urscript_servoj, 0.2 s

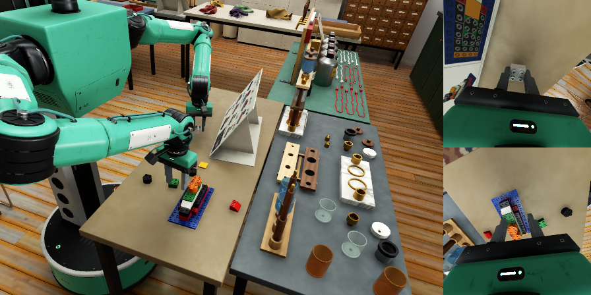R joints 95 35 -111 115 86 -72 -5, 492 -121 857, 0 -1 -100, -100 9 0, 45. L joints 58 71 -90 134 -118 76 3, 359 300 776, -1 -1 -100, -89 -45 1, 30. Torso joints 601. Base. Camera 824 -684 1475, -27 76 -59, 92 38 8
servoj([1.6620, 0.6040, -1.9417, 2.0053, 1.4999, -1.2621, -0.0828]) # right
rq_move(150) # right
servoj([1.0180, 1.2351, -1.5674, 2.3336, -2.0640, 1.3291, 0.0517]) # left
rq_move(184) # left
set_torso([0.601])
set_base([0.000, 0.000, 0.0000])

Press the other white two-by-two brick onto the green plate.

servoj([1.6606, 0.7307, -1.9740, 2.1119, 1.4465, -1.2553, 0.0291]) # right
servoj([1.0484, 1.0663, -1.5559, 2.3238, -2.0535, 1.4222, 0.1348]) # left
rq_move(255) # left
set_torso([0.604])
set_base([0.000, 0.000, 0.0001])
